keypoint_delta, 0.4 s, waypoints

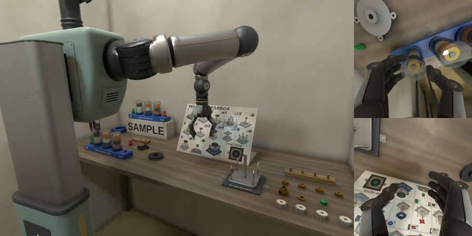R 116 307 975, 1 100 0, -98 1 19, 66, tips 0 -43 145, 23 41 146, 0 42 146, -23 41 146. L -508 332 1215, -3 100 3, 53 4 -85, 52, tips 0 36 145, 23 -24 146, 0 -33 147, -23 -24 146. Base. Camera 1291, -1 22 97, 100 3 0

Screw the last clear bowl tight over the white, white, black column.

R500500500496501501505500500t500500500i500500500m500501500r500501500 L501501500531501516465499481t500507500i500487500m500492500r500488500 B500500500
